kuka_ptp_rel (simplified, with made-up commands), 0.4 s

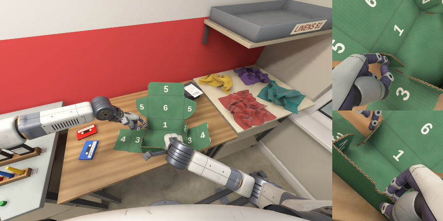R joints 18 21 -60 128 -4 -99 58, 374 -32 793, -2 0 -100, 100 7 -2, 0, tips 14 40 122, 20 53 124, 3 51 122, -10 42 56, -22 42 51. L joints 68 52 -90 110 70 -52 24, 470 140 813, -26 0 -96, -75 63 20, 0, tips 33 -78 94, 33 -110 121, 5 -41 64, -10 -37 59, -22 -37 55. Torso joints 671. Base. Camera 125 -4 1379, 65 -3 -76, -5 -100 0

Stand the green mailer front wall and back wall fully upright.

L: PTP_REL {A1 1.14, A2 -7.12, A3 0.77, A4 -10.15, A5 8.43, A6 -1.15, A7 -14.69}
L: SET_index({index_x -3.4, index_y -0.3, index_z 0.7})
